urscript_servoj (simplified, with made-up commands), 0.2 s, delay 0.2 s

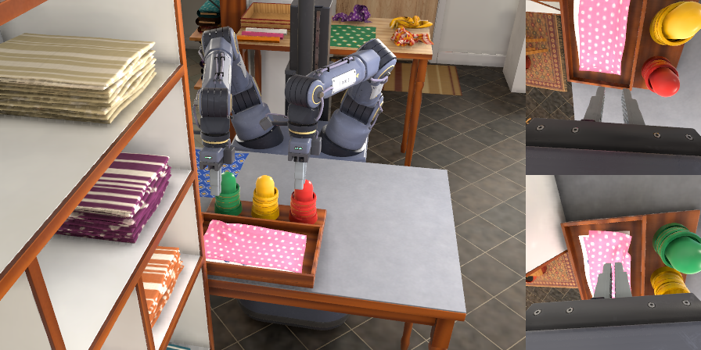R joints -22 46 -14 53 -12 75 104, 635 -126 155, 19 0 -98, -98 0 -19, 4. L joints -13 47 19 50 -37 86 -62, 615 82 191, 17 0 -99, -99 0 -17, 24. Torso joints 399. Base. Camera 1716 233 940, -82 -18 -55, -20 98 -2
right: servoj([-0.3801, 0.8113, -0.2382, 0.9245, -0.2169, 1.3118, 1.8074])
right: rq_move(245)
left: servoj([-0.2324, 0.8150, 0.3394, 0.8716, -0.6380, 1.5013, -1.0798])
left: rq_move(199)
set_torso([0.399])
set_base([0.000, 0.000, 0.0000])

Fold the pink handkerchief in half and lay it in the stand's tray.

right: servoj([-0.3319, 0.9280, -0.2338, 0.8708, -0.2020, 1.2281, 1.7958])
right: rq_move(239)
set_base([0.000, 0.000, 0.0002])
